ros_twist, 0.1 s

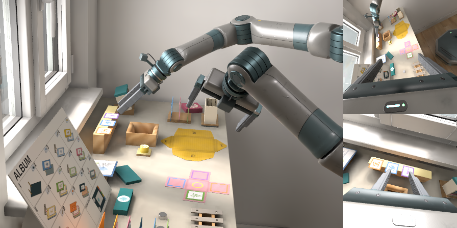R 760 -582 128, 67 -16 -72, -24 -97 -1, 64. L 656 55 338, -7 -73 -68, -84 41 -36, 128. Base. Camera 1132 1141 784, -29 -89 -36, -95 29 6

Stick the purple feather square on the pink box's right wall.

right_twist: {linear: {x: 0.016, y: -0.062, z: -0.030}, angular: {x: -0.08, y: -0.05, z: -0.22}}
right_gripper: {position: 0.064}
left_twist: {linear: {x: 0.000, y: 0.000, z: 0.000}, angular: {x: 0.00, y: 0.00, z: 0.00}}
left_gripper: {position: 0.128}
cmd_vel: {linear: {x: 0.000, y: 0.000}, angular: {z: 0.00}}
